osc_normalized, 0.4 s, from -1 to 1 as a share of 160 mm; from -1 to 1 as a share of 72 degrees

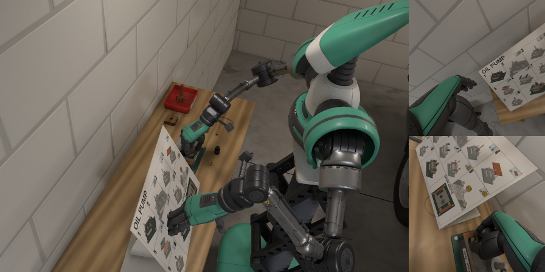R 423 -34 89, 0 1 -100, 82 57 1, 4, tips 16 33 124, 16 60 125, 6 44 72, -10 40 65, -21 39 58. L 373 466 342, 0 0 -100, -100 0 0, 96, tips 15 12 123, 21 -106 124, 4 -106 125, -13 -107 122, -28 -104 102. Base. Camera 390 1023 1132, 0 -74 -67, -99 -9 11

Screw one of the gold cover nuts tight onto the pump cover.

[0.000, 0.000, 0.000, 0.000, 0.002, -0.003, 0.84, -0.001, -0.014, 0.002, -0.004, 0.014, 0.001, 0.000, 0.001, 0.008, 0.000, -0.001, 0.006, 0.000, 0.000, 0.000, 0.000, 0.000, 0.000, 0.000, 0.000, 0.000, -1.00, 0.000, 0.000, 0.000, 0.000, 0.000, 0.000, 0.000, 0.000, 0.000, 0.000, 0.000, 0.000, 0.000, 0.000, 0.000, 0.000, 0.000, 0.000]
